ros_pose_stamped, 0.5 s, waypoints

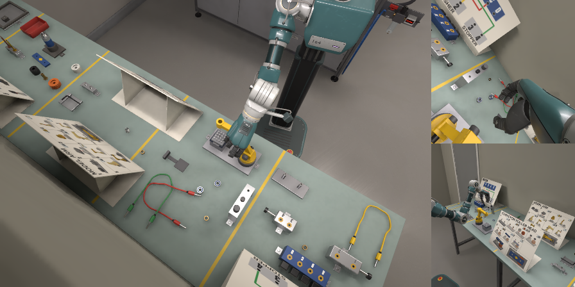R 626 -190 244, -4 -24 -97, 100 -7 -2, 38, tips 15 20 125, 24 73 126, 6 73 125, -10 40 66, -22 39 60. Base. Camera 1037 -130 1076, -43 -14 -89, -33 94 0
pose: {position: {x: 0.6257, y: -0.1900, z: 0.2435}, orientation: {x: 0.724, y: 0.679, z: -0.096, w: 0.074}}
gripper: {position: 0.0375}
thumb: {thumb_x: 0.0148, thumb_y: 0.0203, thumb_z: 0.1246}
index: {index_x: 0.0235, index_y: 0.0726, index_z: 0.1256}
middle: {middle_x: 0.0060, middle_y: 0.0731, middle_z: 0.1254}
ring: {ring_x: -0.0099, ring_y: 0.0405, ring_z: 0.0661}
little: {little_x: -0.0216, little_y: 0.0394, little_z: 0.0598}
base: {forward: 0.0000, left: 0.0000, turn_left: 0.000}

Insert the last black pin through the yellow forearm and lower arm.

pose: {position: {x: 0.7565, y: -0.1330, z: 0.2083}, orientation: {x: 0.491, y: 0.871, z: -0.024, w: 0.026}}
gripper: {position: 0.0383}
thumb: {thumb_x: 0.0149, thumb_y: 0.0203, thumb_z: 0.1246}
ring: {ring_x: -0.0099, ring_y: 0.0405, ring_z: 0.0662}
little: {little_x: -0.0214, little_y: 0.0395, little_z: 0.0598}
